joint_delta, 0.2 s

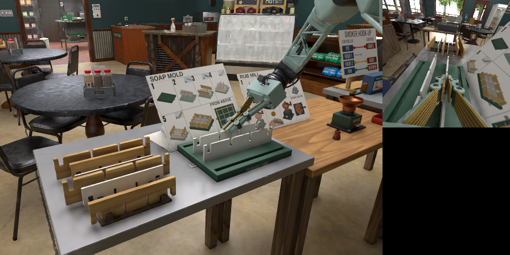R joints 27 63 70 48 84 40, 893 -168 92, 0 83 -56, 100 0 0, 5. Torso joints 146. Base. Camera 117 481 510, 79 -49 -38, -52 -85 1

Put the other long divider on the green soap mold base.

R500500500500500500495 B500500500
